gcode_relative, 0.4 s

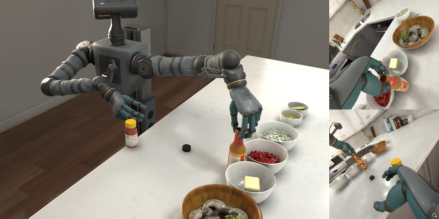R 265 290 87, -44 79 -42, 87 48 0, 69, tips 15 4 124, 24 89 125, 6 88 125, -10 40 66, -22 39 59. L 311 697 158, 0 0 -100, -53 -85 0, 21, tips 15 -28 125, 24 -64 126, 6 -63 126, -10 -40 66, -21 -39 60. Camera 1147 967 684, -74 -48 -47, -54 84 0

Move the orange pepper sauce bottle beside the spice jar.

T1 G91 G1 X0.0 Y0.0 Z0.0 A0.0 B0.0 C0.0 S69.4
T2 G91 G1 X0.0 Y0.0 Z0.0 A0.0 B0.0 C0.0 S3.4
T2 M100 (thumb) 1.5 -11.8 -3.0
T2 M100 (index) -0.8 7.7 -1.8
T2 M100 (middle) -0.9 1.8 -1.9
T2 M100 (ring) 0.1 0.2 -3.8
T2 M100 (little) 0.6 -0.1 -4.2
